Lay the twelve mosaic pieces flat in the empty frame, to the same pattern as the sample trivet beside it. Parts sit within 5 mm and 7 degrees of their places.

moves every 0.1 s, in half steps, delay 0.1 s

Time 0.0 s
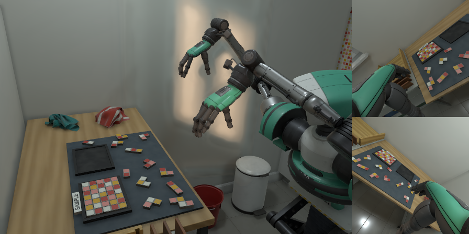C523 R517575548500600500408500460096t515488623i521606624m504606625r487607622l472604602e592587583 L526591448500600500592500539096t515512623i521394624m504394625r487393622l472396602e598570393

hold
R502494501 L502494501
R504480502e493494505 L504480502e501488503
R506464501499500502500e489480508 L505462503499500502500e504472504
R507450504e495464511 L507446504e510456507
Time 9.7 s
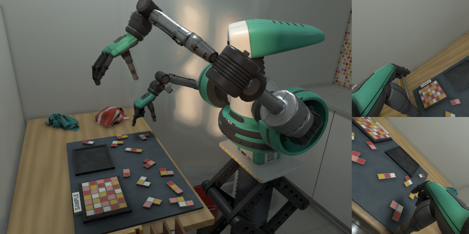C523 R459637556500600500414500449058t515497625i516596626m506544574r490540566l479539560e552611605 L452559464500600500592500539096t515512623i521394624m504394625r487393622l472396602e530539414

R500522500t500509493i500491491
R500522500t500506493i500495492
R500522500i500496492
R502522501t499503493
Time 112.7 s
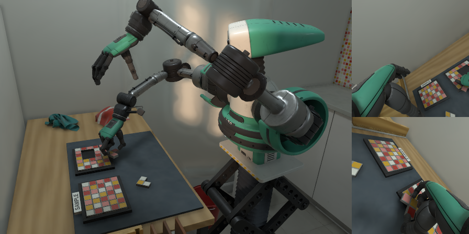C523 R434648503506600495434501425027t517519607i516576608m506545563r490542556l478542551e492584593 L452559464500600500592500539096t515512623i521394624m504394625r487393622l472396602e530539414

R397500532499550502500
R407504530501546503500
R421508525501540503500
R439510519501530503500e480498477
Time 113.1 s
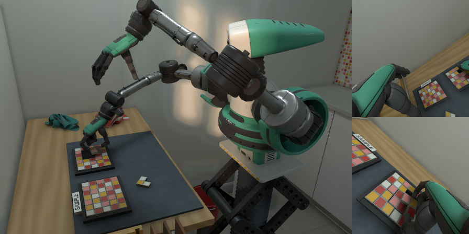C523 R414648509504600493413500451027t517519607i516576608m506545563r490542556l478542551e488585589 L452559464500600500592500539096t515512623i521394624m504394625r487393622l472396602e530539414

R458512513502520501500
R474508507502512501500
hold
hold
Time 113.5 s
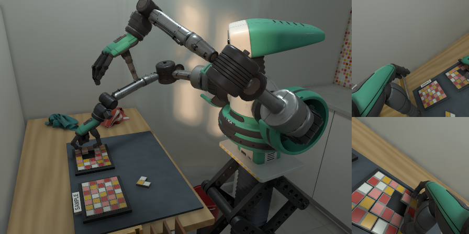C523 R406650512503600493407501463027t517519607i516576608m506545563r490542556l478542551e484585585 L452559464500600500592500539096t515512623i521394624m504394625r487393622l472396602e530539414

R503500499499500502500
hold
hold
R500500500502500501500
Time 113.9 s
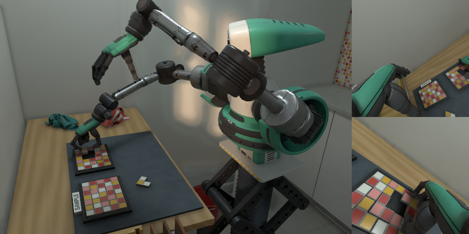C523 R406651512503600493407500463027t517519607i516576608m506545563r490542556l478542551e484585585 L452559464500600500592500539096t515512623i521394624m504394625r487393622l472396602e530539414

R501504498507500504500
R504506497511498505500
R504508497
R502510501504500500500
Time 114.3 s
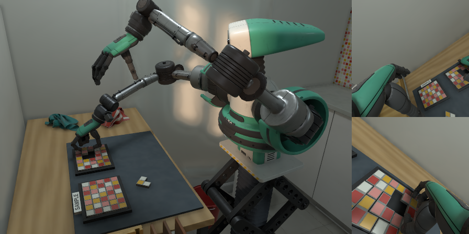C523 R406652512500600498407499462027t517519607i516576608m506545563r490542556l478542551e484585584 L452559464500600500592500539096t515512623i521394624m504394625r487393622l472396602e530539414

R499510502
R498510504
hold
hold
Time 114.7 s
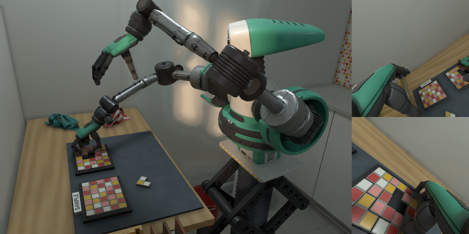C523 R406654512501600499407500462027t517519607i516576608m506545563r490542556l478542551e483585584 L452559464500600500592500539096t515512623i521394624m504394625r487393622l472396602e530539414

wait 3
R500498500502500501500t500505499i501494499
R501496498504500502500t499500500i500499500
R501494498t500499500i500501500
R501492498t500498501i500502500
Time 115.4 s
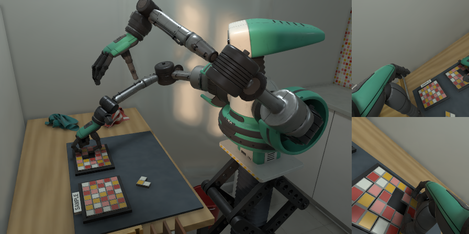C523 R406654512500600500407500463027t517518607i517576608m506545563r490542556l478542551e483585584 L452559464500600500592500539096t515512623i521394624m504394625r487393622l472396602e530539414

R500486500t500497502i499504502m500500501r500500501l500500501
R503480499t499495504i499505505m500499506r500500503l500499504
R513480491500504500500t499495504i499504505m500498507r500499503l500499503
R528482480500508500500m500499507r500498507l501498505
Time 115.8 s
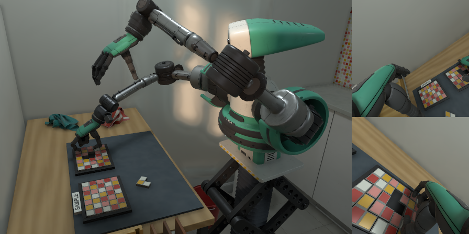C523 R406651512500600500407500462032t516515609i516580610m506544564r490542557l478541552e483585584 L452559464500600500592500539096t515512623i521394624m504394625r487393622l472396602e530539414

R546486465499514502500m500500506l500500503
R562488455499518502500l500500503
R579492443500522500500r500500502l500500502e489496486
R588494439500526500500t499500500r500500502e481496475
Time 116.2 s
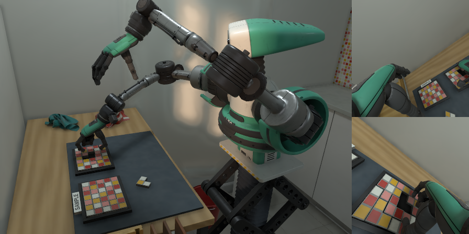C523 R414648506500600500404500470036t516512612i515582614m506543573r490540564l478540557e484585584 L452559464500600500592500539096t515512623i521394624m504394625r487393622l472396602e530539414

R593498434500526500500m500500501l501500501e475498465
R593500434500528500500l501500501
R592498432500528500500
R594498432500526500500
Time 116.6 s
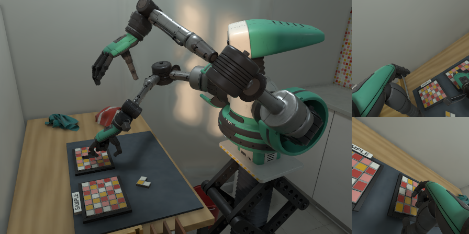C523 R432648493500600500401500488036t515512612i515582614m506543574r490540566l478540559e479584578 L452559464500600500592500539096t515512623i521394624m504394625r487393622l472396602e530539414

R594500432498526499500l500499501
R593500434498526499500e467510408
R593504434501528498500e470512398
R590510435501526498500e477518393
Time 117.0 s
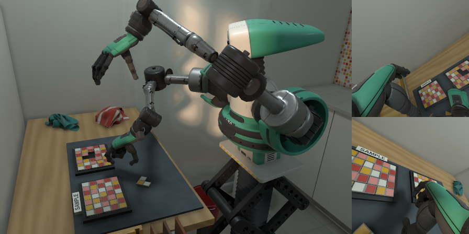C523 R451648480499600499400500507036t515512612i515582614m506543574r490540566l478539560e472587563 L452559464500600500592500539096t515512623i521394624m504394625r487393622l472396602e530539414

R580518442500524500500e486526402
R565522454500518500500e494524417
R547528468500514500500e498512437
R530530479500508500500e498500454
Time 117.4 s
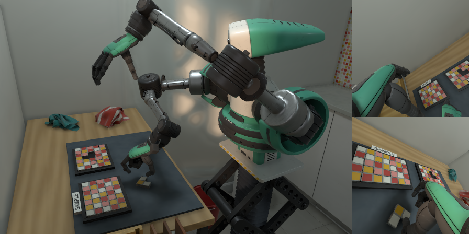C523 R467651468499600500403499523036t515512612i515582614m506543574r490540566l478539560e469591543 L452559464500600500592500539096t515512623i521394624m504394625r487393622l472396602e530539414

R514520489500504500500e499494475
R506508496
hold
hold
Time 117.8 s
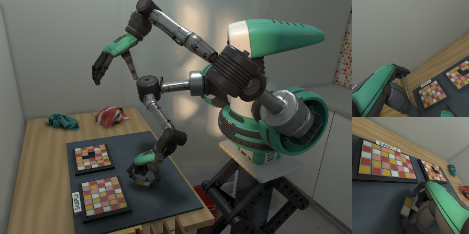C523 R471655465500600500404499527036t515512612i515582614m506543574r490540566l478539560e468591537 L452559464500600500592500539096t515512623i521394624m504394625r487393622l472396602e530539414

R500508500t501503496i500497496
R498516499498502499500t501505495i500495494
R500514500i501496495
Rt501504498i501496498
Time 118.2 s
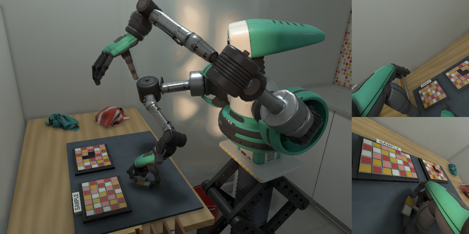C523 R471657465500600500404500528030t516515608i516578609m506543574r490540566l478539560e468592537 L452559464500600500592500539096t515512623i521394624m504394625r487393622l472396602e530539414

Rt501504499i501496500
R500498500t501505499i501495500
Rt500501499i500498499
Rt500504499i500495498m500500498r500501498l501500498
Rt500505499m500500497r500500497
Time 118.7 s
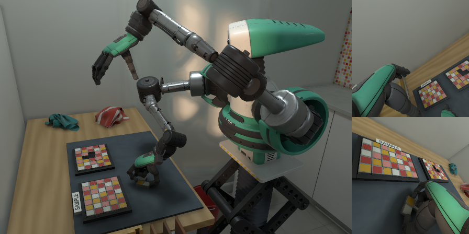C523 R471657465500600500404500528027t517518607i517576608m506543574r490540566l478539560e468592537 L452559464500600500592500539096t515512623i521394624m504394625r487393622l472396602e530539414

R500494500t500506499i501494498m500500497l501500497
R500480500t500507498i501493498m500500497r500500497e498482499
R493470505500492500500t500508498i501492498m500500497r500500497l501500497e496468513
R482466513497480501500i501491497m500500497r500500497e496464540
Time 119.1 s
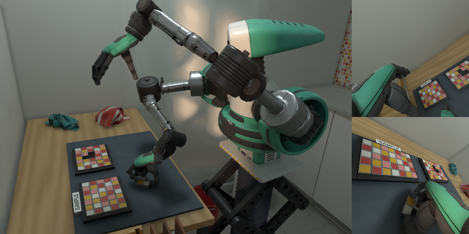C523 R471656465500600500404500528027t516518607i516576608m506543571r490540563l479539557e468591537 L452559464500600500592500539096t515512623i521394624m504394625r487393622l472396602e530539414

R465470525496464500500e500466576
R448474537494446499500t500509497i502490496m500500497r500501497l500501498e510466619
R431482549494430499500e527468647
R421488557494416499500t500510497i502489496m500500497l500501498
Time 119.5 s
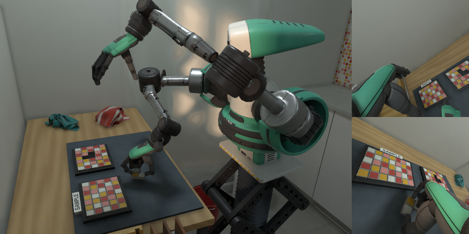C523 R464650469501600497400501505026t517518607i516576608m506543568r490540560l479539554e469584550 L452559464500600500592500539096t515512623i521394624m504394625r487393622l472396602e530539414

R418494558495412497500m500501497r500501498l500501498
R419498556497414496500
R423500551499420497500
R430498546500428500500m500501499r500501499l500501499
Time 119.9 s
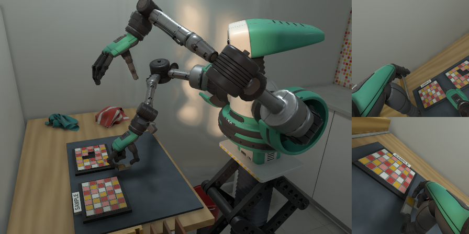C523 R449649480505600495414502449027t517518607i517576608m506544564r490541557l478541552e479581578 L452559464500600500592500539096t515512623i521394624m504394625r487393622l472396602e530539414

R438500541498434499500
R440500540498438499500
R441500538500438500500r499501499
R443500539500438500500
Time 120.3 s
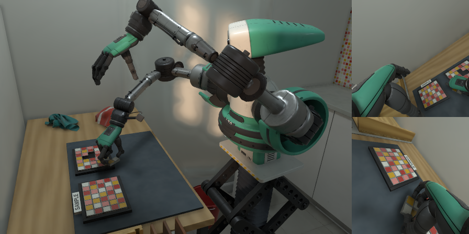C523 R436648489507600497446501416027t517518607i517576608m506545563r490542556l478542551e483581584 L452559464500600500592500539096t515512623i521394624m504394625r487393622l472396602e530539414

R441500538500434500500
R431500544498426499500e468532448
R428502547498420499500
R431504544498424499500
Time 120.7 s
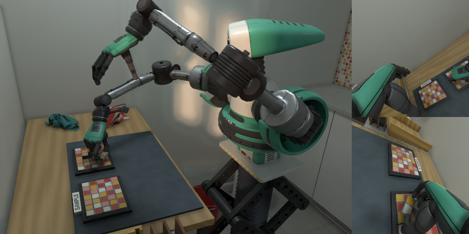C523 R423648498507600500488501401027t517518607i517576608m506545563r489543556l478542551e479585578 L452559464500600500592500539096t515512623i521394624m504394625r487393622l472396602e530539414

R442504536500436500500
R460508527502454501500
R475508519502470501500
R488504510502484501500
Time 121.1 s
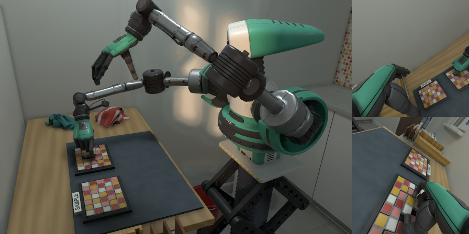C523 R412650505507600502532499405027t517518607i517576608m506545563r489543556l478542551e471589560 L452559464500600500592500539096t515512623i521394624m504394625r487393622l472396602e530539414

R496500504
hold
hold
hold
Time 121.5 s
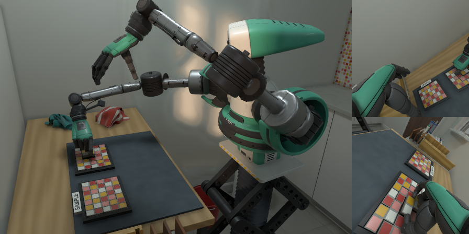C523 R410650507507600503538500408027t517518607i517576608m506545563r489543556l478542551e470590555 L452559464500600500592500539096t515512623i521394624m504394625r487393622l472396602e530539414

R500502500501500503500
R503506499500498504500
R503508499497498505500
R502510501
R500510500
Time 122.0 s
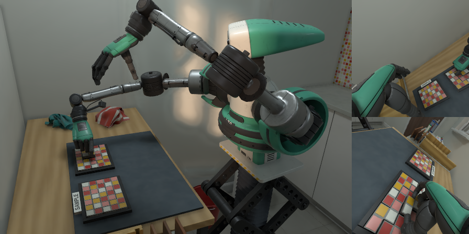C523 R410651506505600503539501408027t517518607i517576608m506545563r489543556l478542551e470590556 L452559464500600500592500539096t515512623i521394624m504394625r487393622l472396602e530539414

R501510498
R501506498
hold
hold
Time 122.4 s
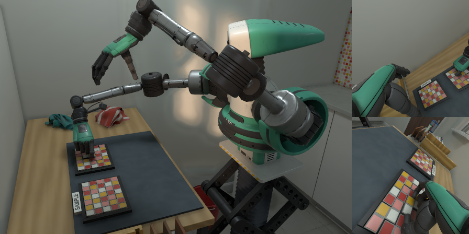C523 R410654506504600502539500408027t517518607i517576608m506545563r489543556l478542551e471591556 L452559464500600500592500539096t515512623i521394624m504394625r487393622l472396602e530539414

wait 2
Rt499507498i501492497
R500496500t499502499i500497499
R500494500t500499500i500501500
R500492500t500498500i500502500
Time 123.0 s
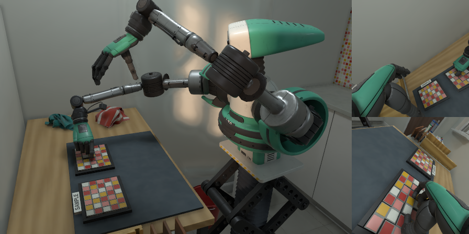C523 R410653506504600502539500408027t516518607i516576608m506545563r489543556l478542551e471591556 L452559464500600500592500539096t515512623i521394624m504394625r487393622l472396602e530539414

R500486500t500498501i500503500
R502480501499502502500t499495504i499504504m500499504r500498502l500499501
R502476510498510504500t499496503i499503503m500498507r500498506l501498505
R501474521499522506500m500498508r500500505l500499504
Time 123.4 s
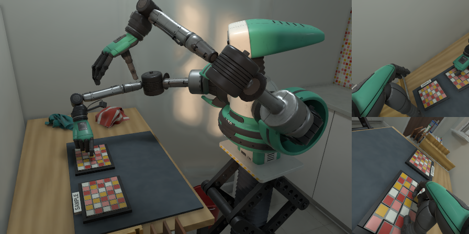C523 R410651506503600502538500408033t516514609i516580610m506544565r490541557l478541551e471590557 L452559464500600500592500539096t515512623i521394624m504394625r487393622l472396602e530539414

R498466535499538506500m500500506r500500503l501498504e528476579
R499458547497552505500m500500504r500500502l501498503e537470592
R500446558498564504500r500500502l501499503
R502442563499572502500m500500502r500500502
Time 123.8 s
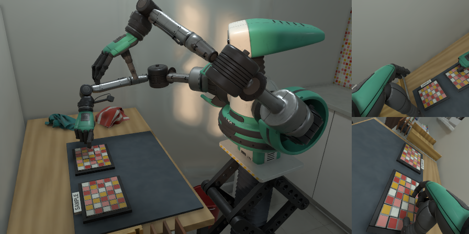C523 R410643514500600500510500401034t515513610i515581611m506543573r490541562l479538557e476586572 L452559464500600500592500539096t515512623i521394624m504394625r487393622l472396602e530539414

R499436564500574500500r500500502
R499440564500574500500r500500502l500500502
R499446555500566500500r500500502
R499456547500554500500
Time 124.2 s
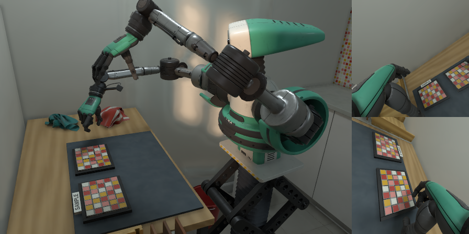C523 R410631527500600501461500408034t515513610i515581611m506543574r490541565l479539559e488581589 L452559464500600500592500539096t515512623i521394624m504394625r487393622l472396602e530539414

R499468533500538500500r500499501
R498478521500526500500
R499488511
R501494503500504500500
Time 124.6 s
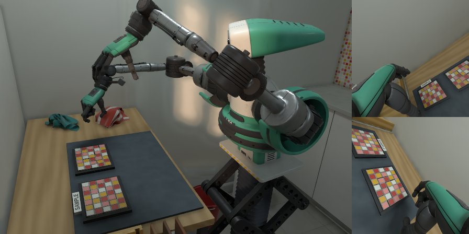C523 R410625533500600500439500420034t515513610i515581611m506543574r490540566l478539560e494580595 L452559464500600500592500539096t515512623i521394624m504394625r487393622l472396602e530539414

hold
R500500500
hold
hold
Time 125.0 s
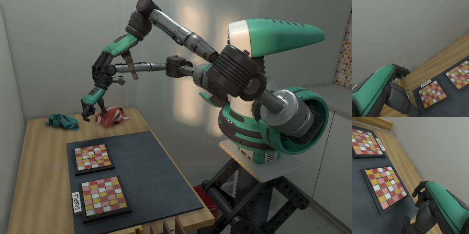C523 R410625533500600500439500421034t515513610i515581611m506543574r490540566l478539560e495580596 L452559464500600500592500539096t515512623i521394624m504394625r487393622l472396602e530539414

hold
hold
hold
hold
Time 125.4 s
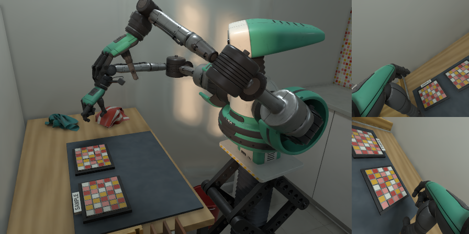C523 R410625533500600500439500421034t515513610i515581611m506543574r490540566l478539560e495580595 L452559464500600500592500539096t515512623i521394624m504394625r487393622l472396602e530539414

done
